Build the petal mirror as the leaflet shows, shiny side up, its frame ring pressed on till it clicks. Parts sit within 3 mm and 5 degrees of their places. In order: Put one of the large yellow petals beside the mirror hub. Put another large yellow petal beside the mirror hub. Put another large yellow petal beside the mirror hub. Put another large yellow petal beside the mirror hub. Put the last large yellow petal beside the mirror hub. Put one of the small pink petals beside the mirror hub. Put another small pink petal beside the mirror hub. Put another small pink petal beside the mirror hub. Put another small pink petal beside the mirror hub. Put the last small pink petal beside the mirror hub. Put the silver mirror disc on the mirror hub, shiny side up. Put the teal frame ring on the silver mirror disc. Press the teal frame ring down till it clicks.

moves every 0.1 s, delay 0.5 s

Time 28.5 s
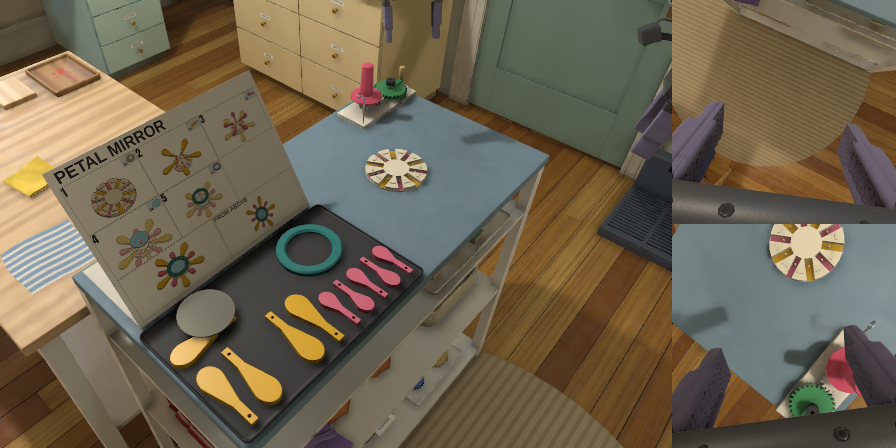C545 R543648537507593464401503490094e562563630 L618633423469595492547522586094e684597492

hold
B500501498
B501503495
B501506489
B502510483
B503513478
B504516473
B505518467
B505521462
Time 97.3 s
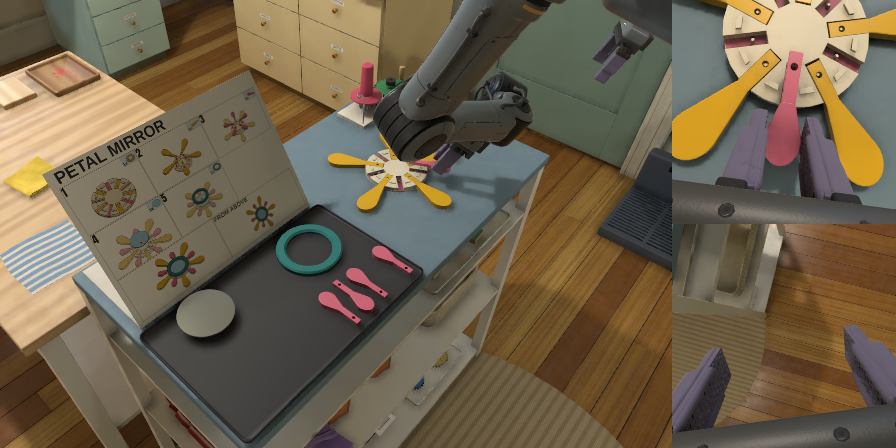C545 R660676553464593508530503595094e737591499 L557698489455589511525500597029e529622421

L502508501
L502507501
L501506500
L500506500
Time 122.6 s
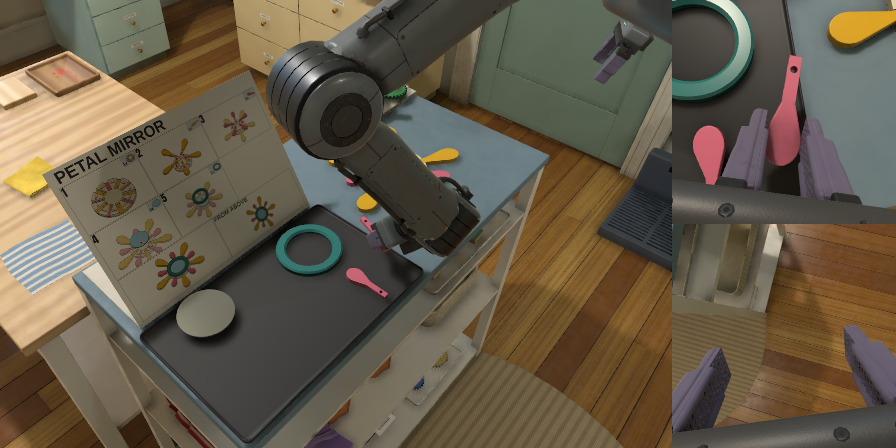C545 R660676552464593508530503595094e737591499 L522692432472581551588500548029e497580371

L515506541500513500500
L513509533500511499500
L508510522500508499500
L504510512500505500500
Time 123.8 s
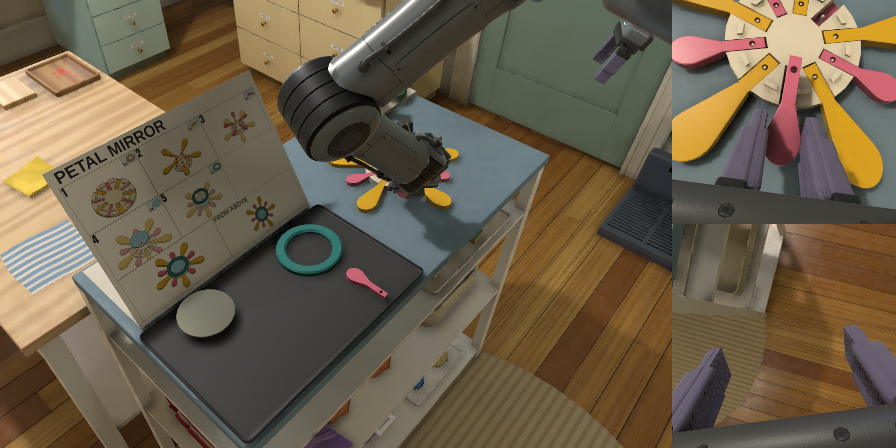C545 R660676552464593508530503595094e737591499 L537698472496581559600500507029e498594387

L500505499
L499505499
L499504500
L500504500
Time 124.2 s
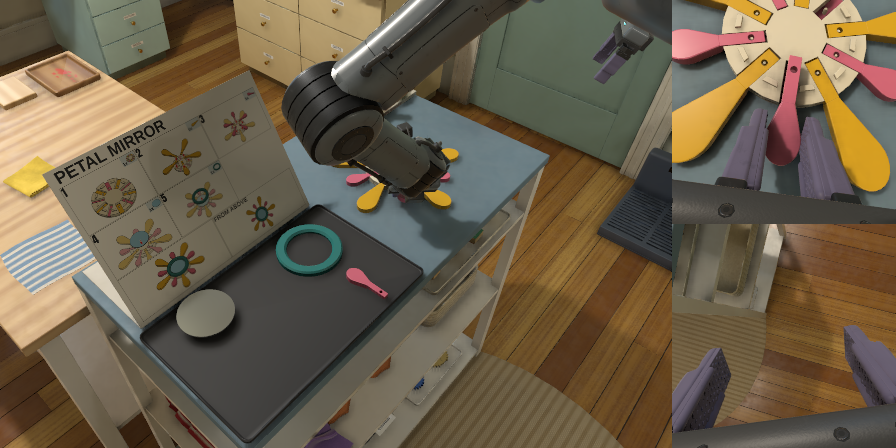C545 R660676552464593508530503595094e737591499 L537701472496581559600500507029e499596387

L500504500500499500513
hold
hold
L500500500
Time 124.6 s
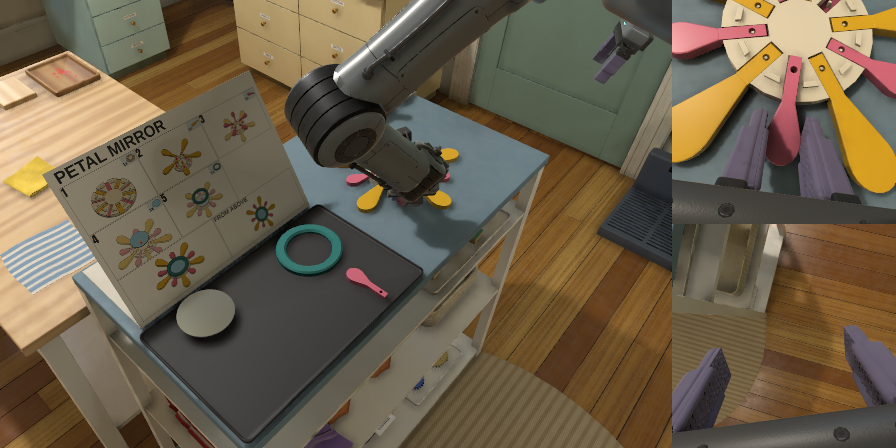C545 R660676552464593508530503595094e737591499 L537703472496581559600500507029e500597388

hold
hold
hold
hold
hold
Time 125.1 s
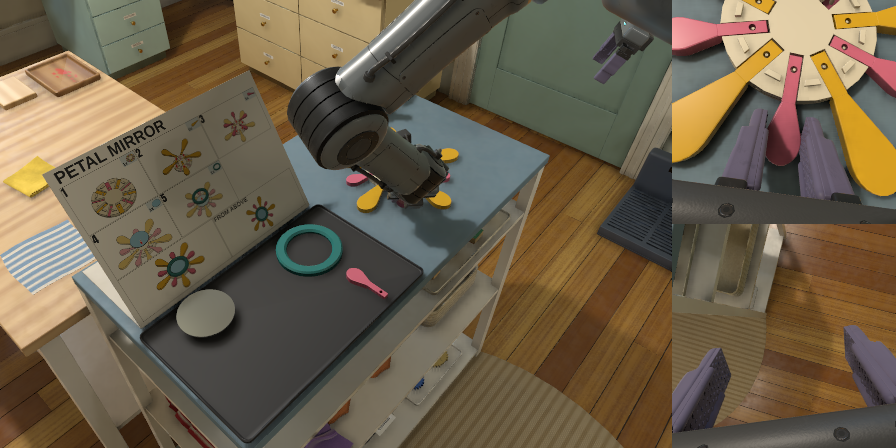C545 R660676552464593508530503595094e737591499 L537704472495581559600500507029e501598388

hold
L499489499500499500500
L497479494500497500500
L489479479501491500500
L482484464501485500500
L479490454501482500500
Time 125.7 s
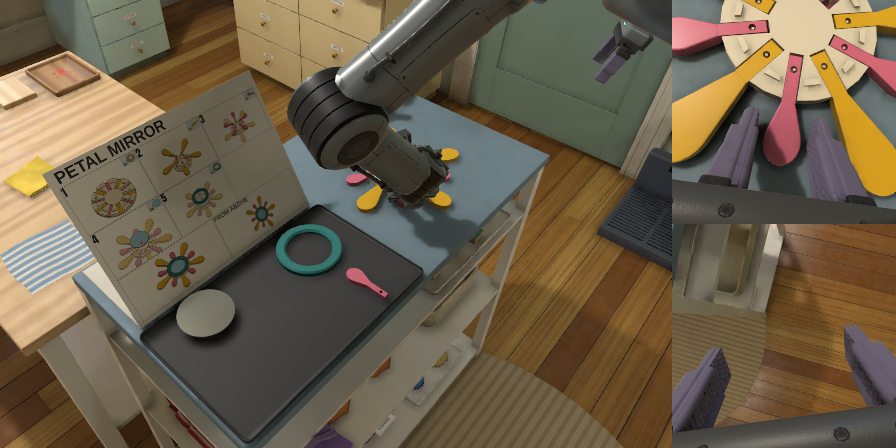C545 R660676552464593508530503595094e737591499 L537705472495581559600500507042e501598388

L477494451501481500500
L477497450501481500500
L476499450501481501500
L476501450501481501500
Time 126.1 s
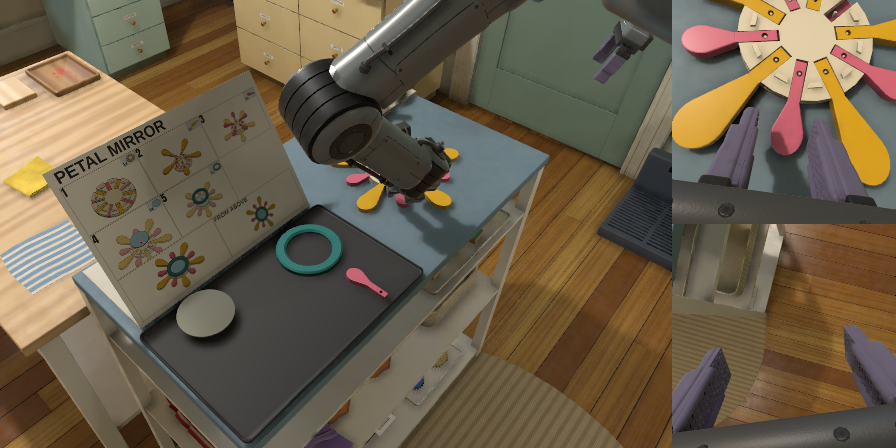C545 R660676553464593508530503595094e737591499 L535698468491581559599500514042e498593384

L477501449501481501500
L479501453501483501500
L481502459500485501500
L486502470500489501500
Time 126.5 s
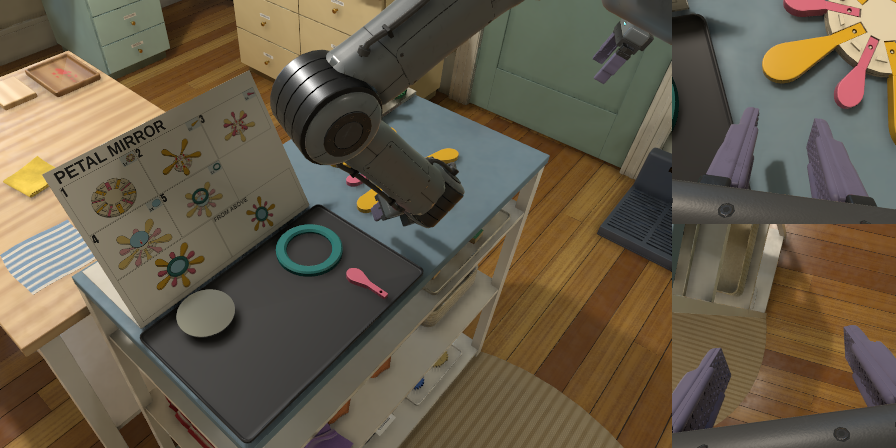C545 R660676552464593508530503595094e737591499 L526694450478580556593499538042e497586375

L491502481500493501500
L496502491500496500500
hold
hold
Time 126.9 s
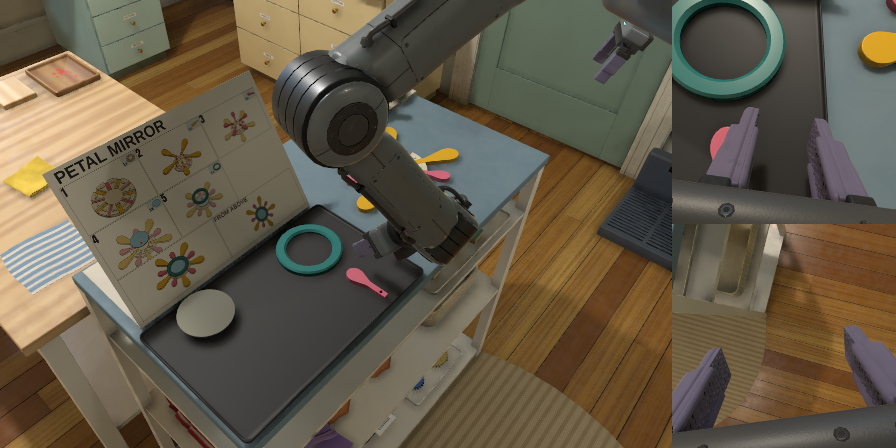C545 R660676552464593508530503595094e737591499 L515695425461579547576499565042e498582370

hold
L497504503
L494509506
L494512506
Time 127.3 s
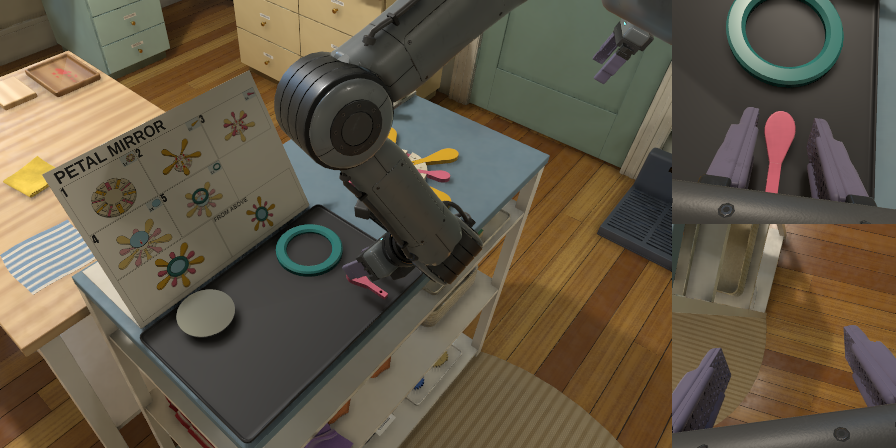C545 R660676552464593508530503595094e737591499 L510695415455579542568499573042e499582368

L497513503
L499513500
L500511500
L501506500
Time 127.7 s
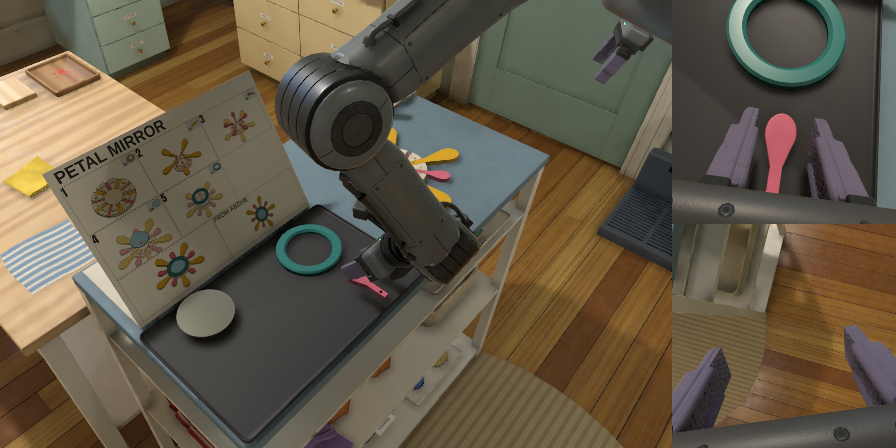C545 R660676552464593508530503595094e737591499 L509697416455579542568499574042e499582368

L500502500
hold
L500500501500499501479
hold
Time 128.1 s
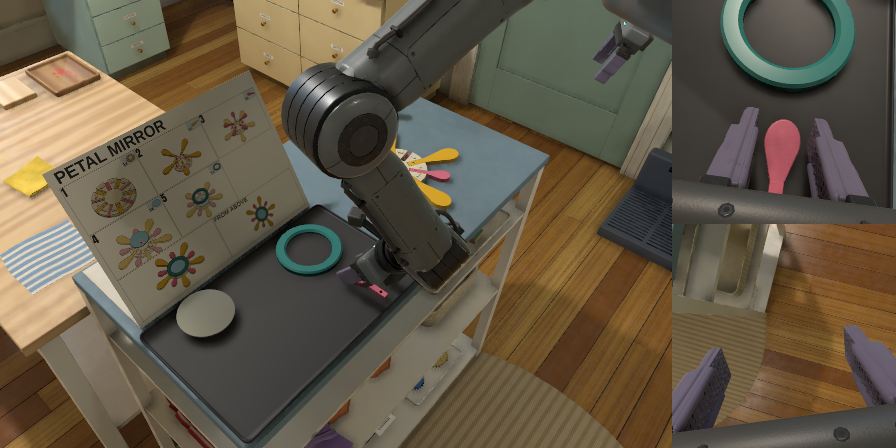C545 R660676552464593508530503595094e737591499 L508702417455579542568499574042e501585369

L500500500500500500500
hold
hold
L501500500
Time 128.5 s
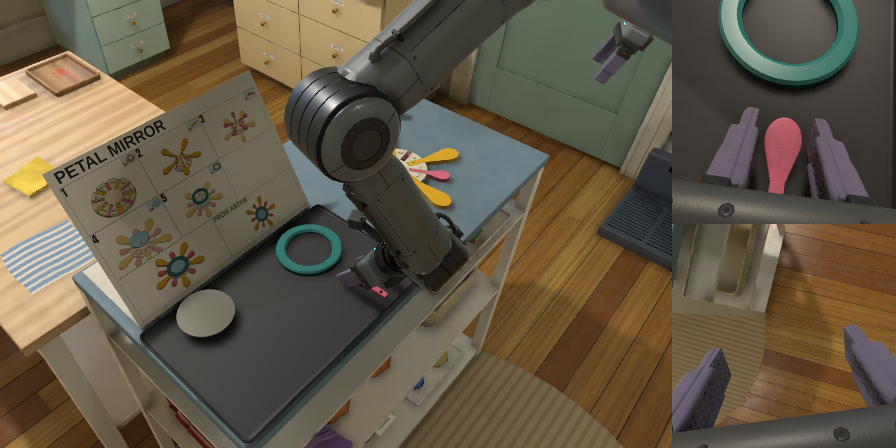C545 R660676552464593508530503595094e737591499 L508703417455579542568500574042e501586369

hold
hold
L500500500500500500490
hold
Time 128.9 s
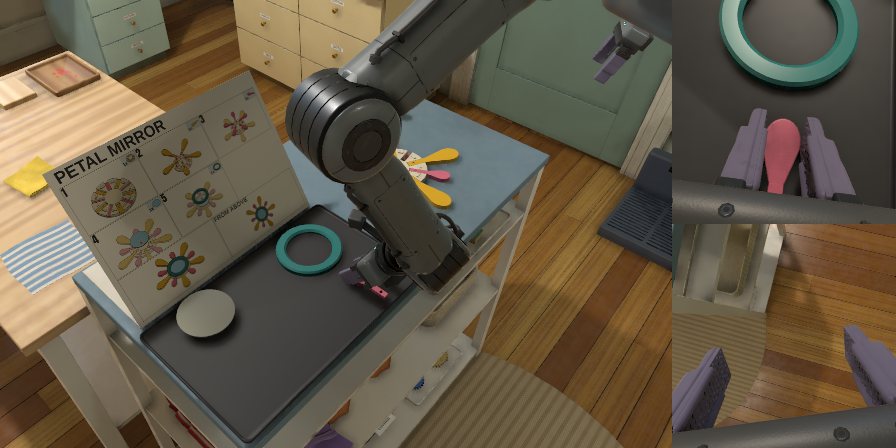C545 R660676552464593508530503595094e737591499 L508703418454578542567500574029e502587369

hold
L500490500500501500500
L501480502500503500500
L503478512500508500500
L508481524500513500500
L511487534500516500500
L512492538500518500500
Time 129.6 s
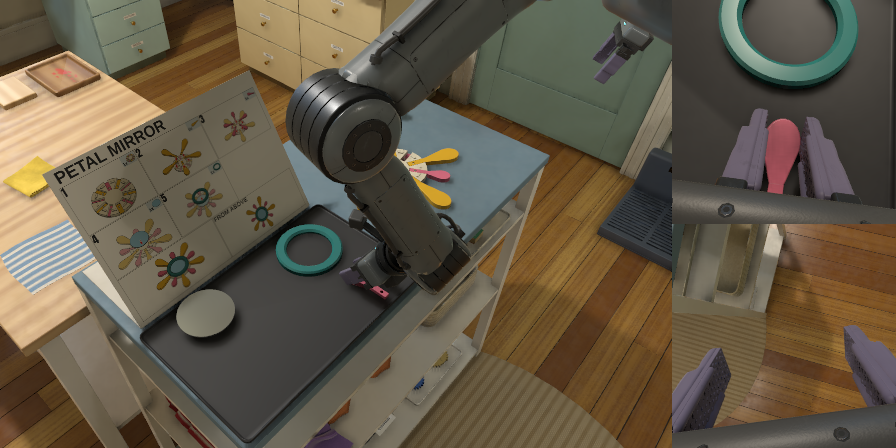C545 R660676552464593508530503595094e737591499 L508703418454578542567500574028e502587369

L513495538500519500500
L513497538500518499500
L514499539500518499500
L514499538500518500500
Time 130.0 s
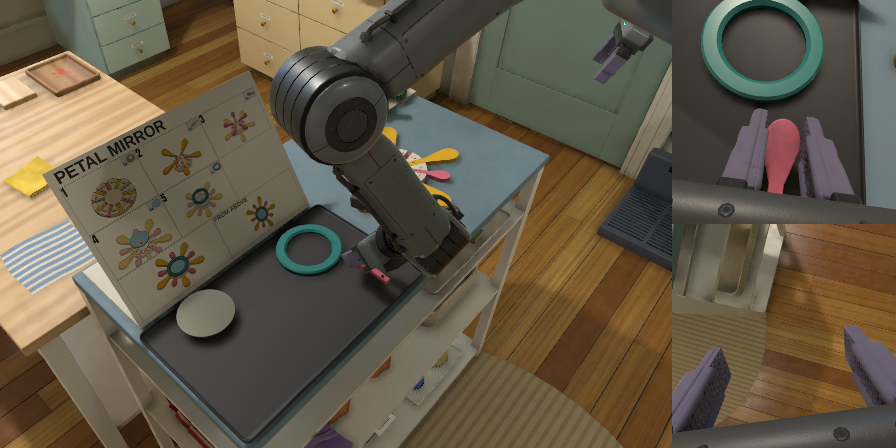C545 R660676552464593508530503595094e737591499 L510695423459579547576500566028e497580369

L514499537500518500500
L513499538500518499500
L513500538500518499500e495504516
L513500537500518500500
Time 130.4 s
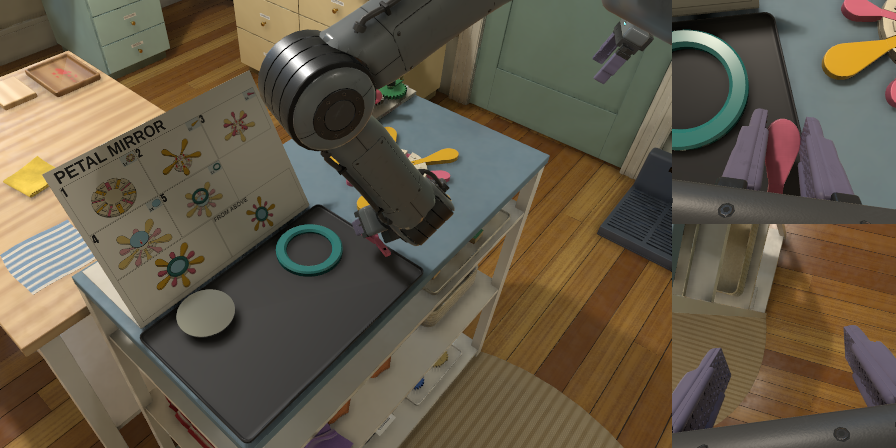C545 R660676552464593508530503595094e737591499 L516692440474579556591500543028e495579373

L513500537500518500500
L514500536500518499500
L513500536500518500500
L513501536500518500500
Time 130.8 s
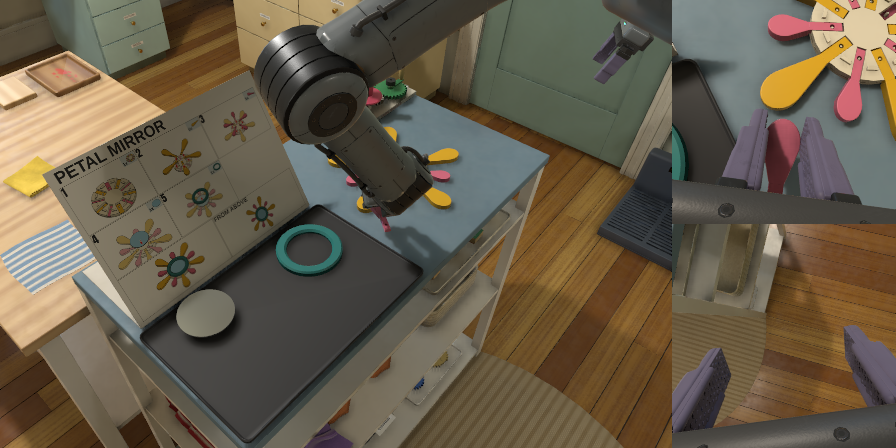C545 R660676552464593508530503595094e737591499 L522692457490579561599500516028e493580378

L513502537499518500500
L513503536499518500500
L512506532500516500500
L510508526500514500500
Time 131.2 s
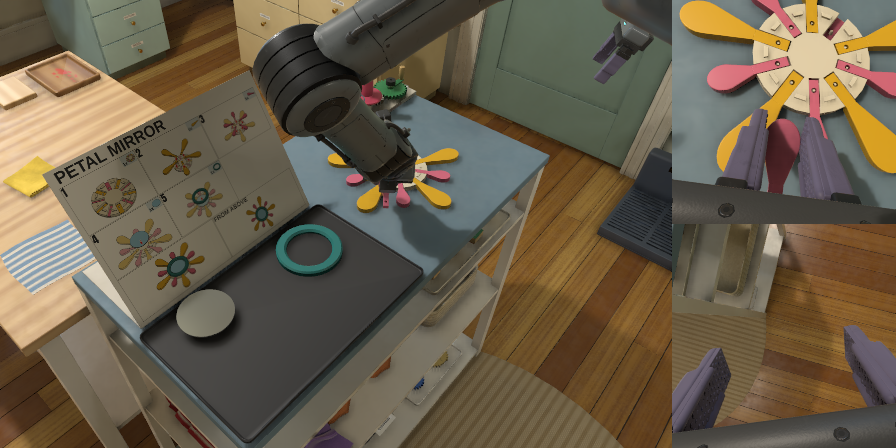C545 R660676552464593508530503595094e737591499 L528692473507578562599500488028e492584385

L507509517500510500500
L503508509500506500500
L501505503500503500500
hold
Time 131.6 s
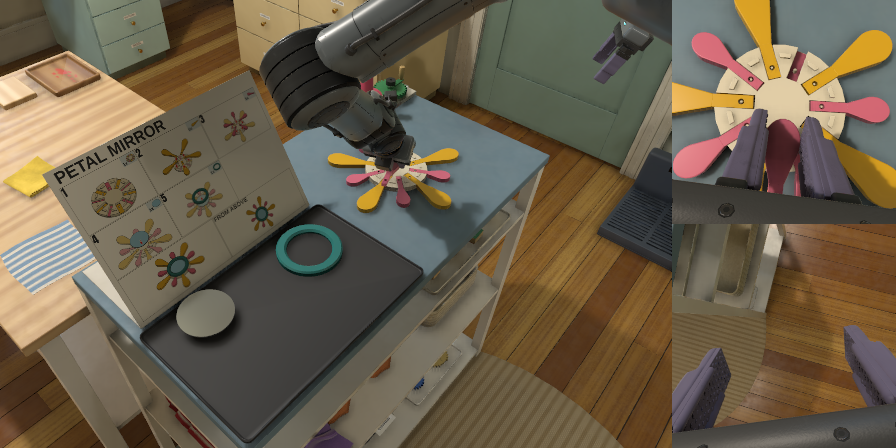C545 R660676553464593508530503595094e737591499 L534693490524579557592500461028e493590397

hold
hold
L505501506
L509501514
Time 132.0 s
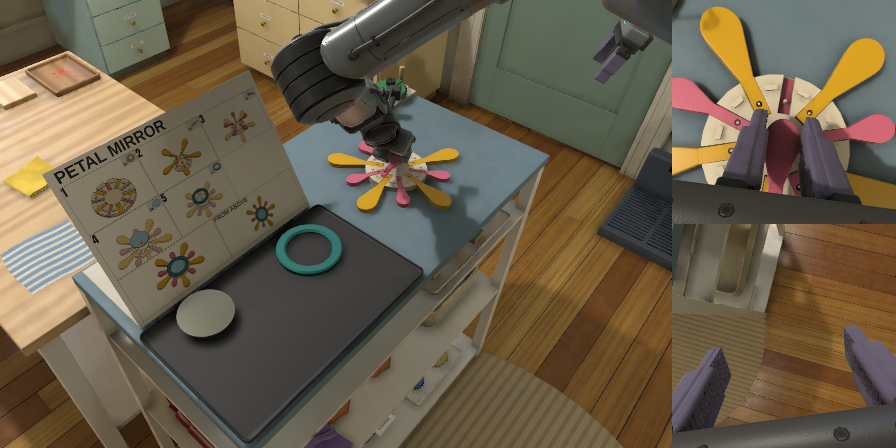C545 R660676553464593508530503595094e737591499 L537697498532579553585500448028e495595405

L514501521
L515501526499501500500
L517501529
L518502530
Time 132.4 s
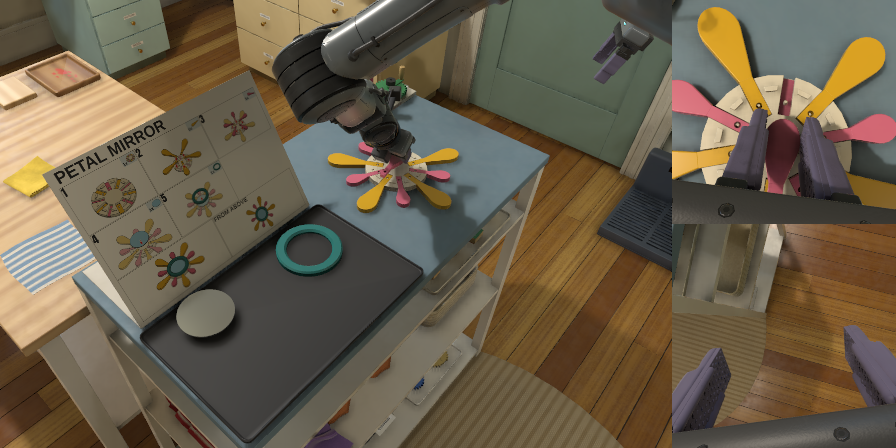C545 R660676552464593508530503595094e737591499 L537697498533579552584500446028e495595406

L517504525
L513505520
L508506513
L504508506
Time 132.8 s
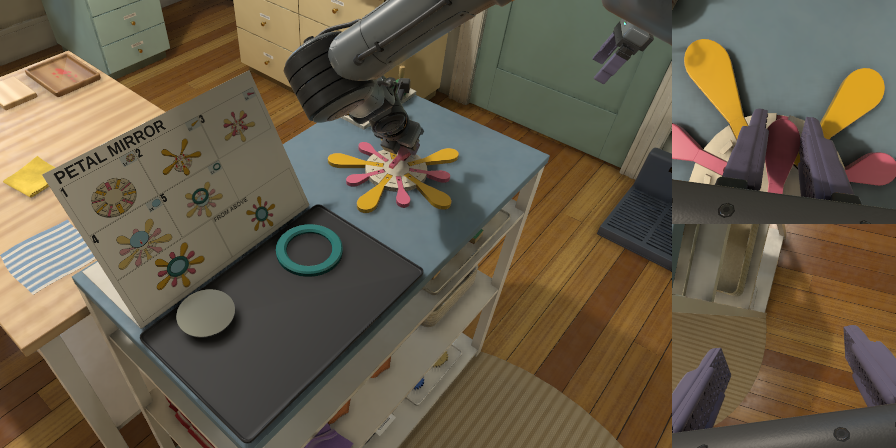C545 R660676552464593508530503595094e737591499 L544698508534579551584500445028e498599413

L501507501
L500505500
L500505499
L501504499
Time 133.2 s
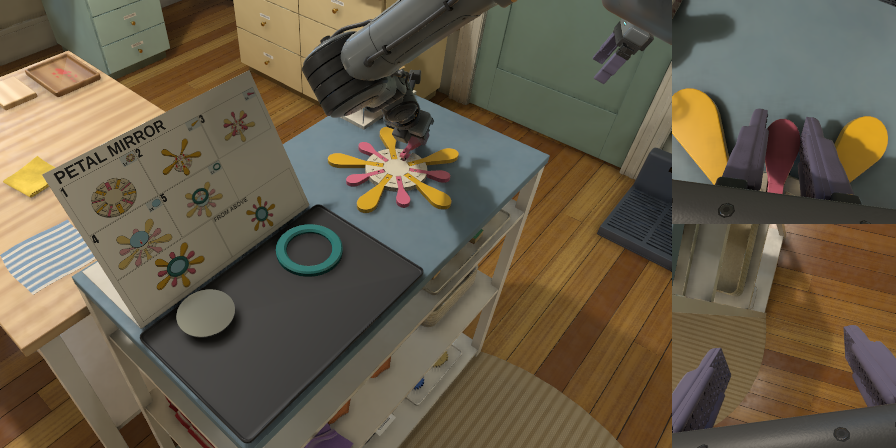C545 R660676552464593508530503595094e737591499 L550700519534579551584500446028e503604423

L501504499
L500504500500500500514
L500503500
hold
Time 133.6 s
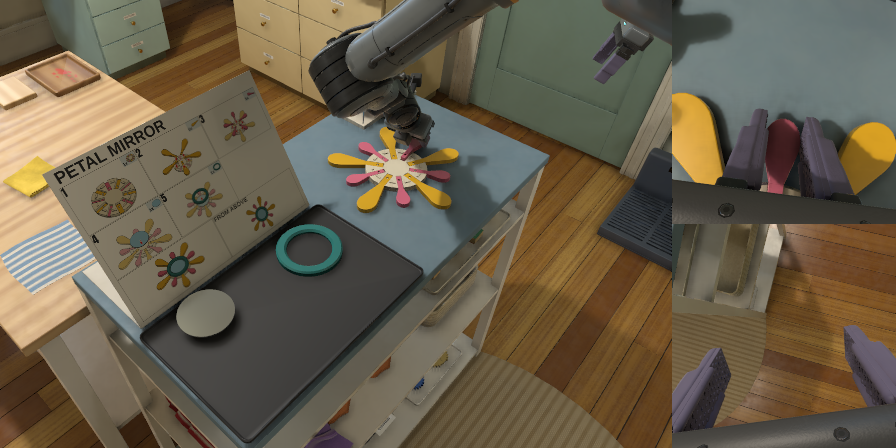C545 R660676552464593508530503595094e737591499 L551703519534579551584500446028e506605425

hold
hold
hold
L499489499500499500540
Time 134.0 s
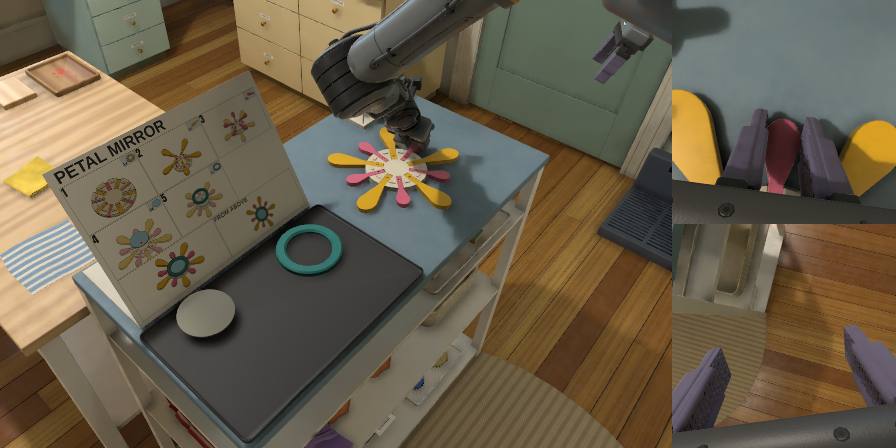C545 R660676552464593508530503595094e737591499 L551704519534579551584500445028e506606425

L496479495499497501540
L483479481497492502538
L473485468496487502500
L468492459495484502500
L467496457494484502500
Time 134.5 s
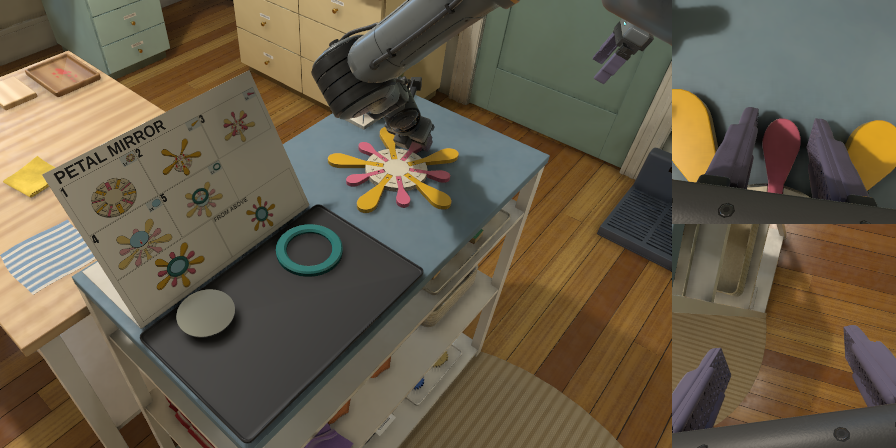C545 R660676552464593508530503595094e737591499 L551704519534579551584500446049e507606425

L466498457494484502500
L465500456494484502500
L465501455493484501500
L466501455493484501500
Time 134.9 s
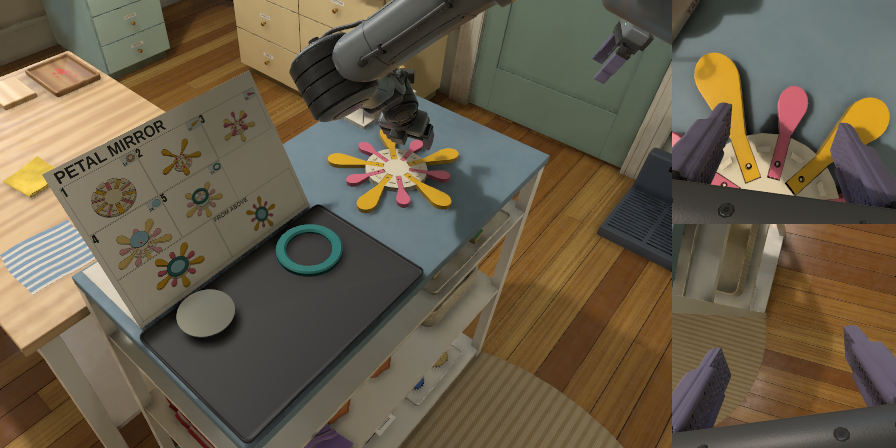C545 R660676552464593508530503595094e737591499 L543696509524582552591500459082e500601416

L466501456494484501500
L466502455494484500500
L466501454493484499500
L466501455493484499500
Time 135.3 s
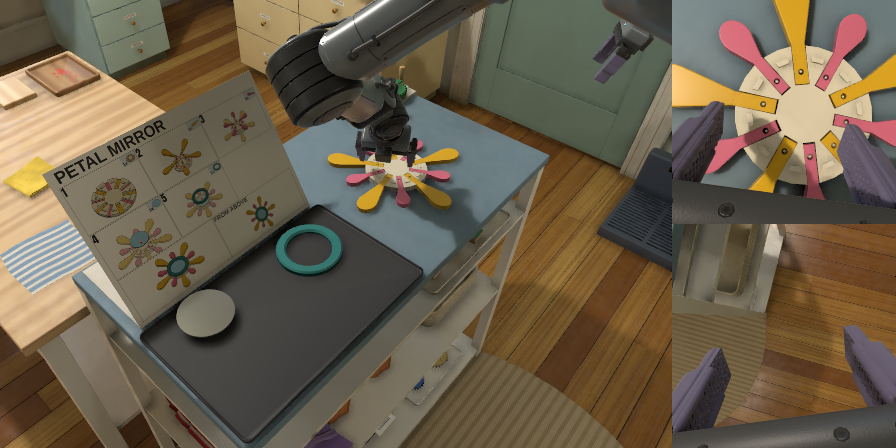C545 R660676552464593508530503595094e737591499 L527695489509588548598500483094e494592401

L466501455494483499500
L467501454494483499500
L468501454493484498500
L467501455494484498500
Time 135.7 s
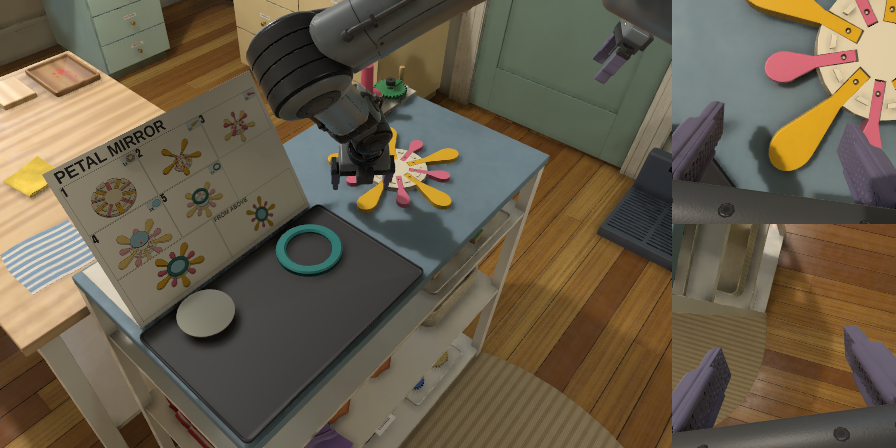C545 R660676552464593508530503595094e737591499 L512696469497592539600500508094e490582390

L468500455494484497500
L468500454494484497500
L468500455494484497500
L468501454494484496500
